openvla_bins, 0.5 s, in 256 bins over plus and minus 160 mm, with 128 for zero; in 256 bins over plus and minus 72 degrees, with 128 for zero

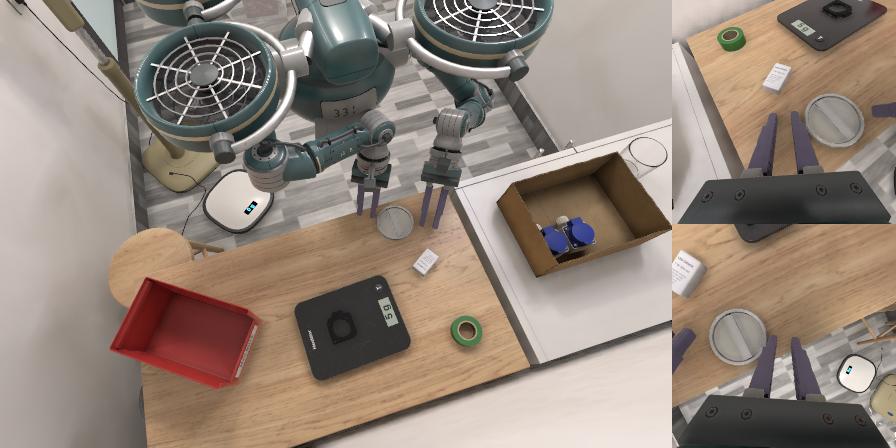R 74 -31 885, -3 68 73, -97 -19 14, 20. L 220 -4 865, -13 92 37, -97 -19 14, 20. Camera 838, -6 -38 -92

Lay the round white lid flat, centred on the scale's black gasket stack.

128 130 131 128 128 128 65 127 129 131 128 128 128 62
